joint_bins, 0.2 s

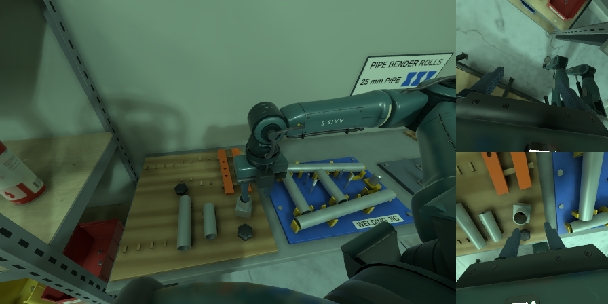R joints 99 60 -101 132 -88 85 85, 334 -214 114, -1 -1 -100, -24 -97 1, 48. L joints 107 117 -88 139 -82 107 -152, 201 421 175, 0 1 -100, 8 -100 -1, 110. Torso joints 372. Base. Head -24 40. Camera 107 -35 490, 70 -31 -64, -41 -91 0

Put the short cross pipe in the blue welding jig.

128 92 129 119 131 123 154 112 129 127 130 127 130 130 129 255 125 128 128 128 128 128
